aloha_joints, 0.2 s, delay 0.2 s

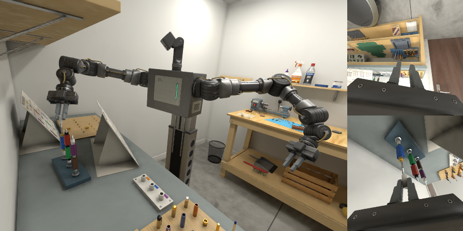R joints 99 38 -93 89 -54 7 93, 666 -169 1095, 37 49 -79, -80 60 0, 13. L joints 72 131 -110 88 -35 51 27, 94 702 975, 59 -32 -74, 54 84 7, 22. Torso joints 770. Base. Camera 917 616 1341, -79 -55 -28, -59 80 9
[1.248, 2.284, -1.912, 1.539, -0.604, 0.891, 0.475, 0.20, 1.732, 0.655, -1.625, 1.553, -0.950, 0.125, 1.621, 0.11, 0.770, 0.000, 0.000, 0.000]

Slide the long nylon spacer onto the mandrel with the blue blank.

[1.248, 2.283, -1.911, 1.539, -0.604, 0.889, 0.477, 0.20, 1.713, 0.656, -1.628, 1.548, -0.937, 0.116, 1.609, 0.08, 0.770, 0.000, 0.000, 0.000]
